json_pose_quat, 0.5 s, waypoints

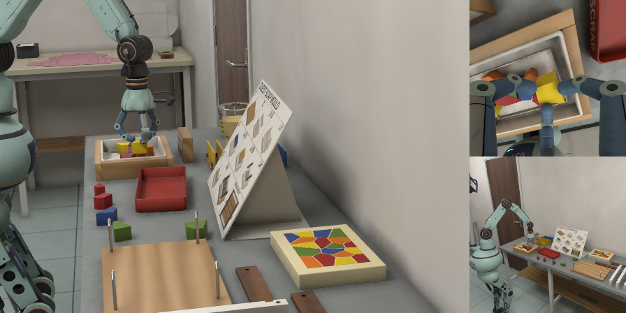R 383 -262 84, -1 0 -100, -79 -61 1, 30, tips 0 -24 132, 20 11 132, -20 10 132. Base. Camera 185 -2310 586, 21 94 -26, 97 -23 -3
{"arm": {"position": [0.383, -0.262, 0.084], "rotation": [0.001, 0.897, -0.443, -0.003], "gripper": 0.030, "thumb": [0.000, -0.024, 0.132], "index": [0.020, 0.011, 0.132], "middle": [-0.020, 0.010, 0.132]}, "base": [0.000, 0.000, 0.000]}

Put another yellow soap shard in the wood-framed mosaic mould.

{"arm": {"position": [0.380, -0.262, 0.077], "rotation": [-0.002, 0.889, -0.458, -0.011], "gripper": 0.016, "thumb": [0.000, -0.021, 0.130], "index": [0.016, 0.007, 0.129], "middle": [-0.016, 0.008, 0.130]}}
